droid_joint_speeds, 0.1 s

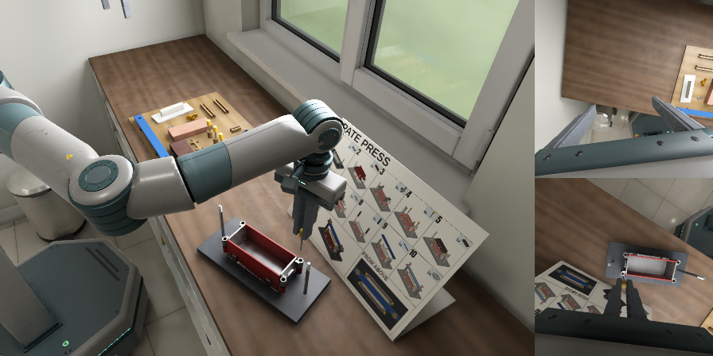R joints 99 92 -88 67 -95 102 -27, 365 -842 174, -3 1 -100, -2 100 1, 11. L joints 109 37 -95 81 104 -99 45, 676 256 292, 0 0 -100, 0 -100 0, 128. Torso joints 660. Base. Camera -72 -1119 795, 56 48 -68, 65 -76 0

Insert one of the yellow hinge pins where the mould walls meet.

[-0.06, 0.02, -0.03, 0.03, 0.04, -0.08, 0.02, 1.00, 0.00, 0.00, 0.00, 0.00, 0.00, 0.00, 0.00, 0.00, 0.000, 0.000, 0.000, 0.00]
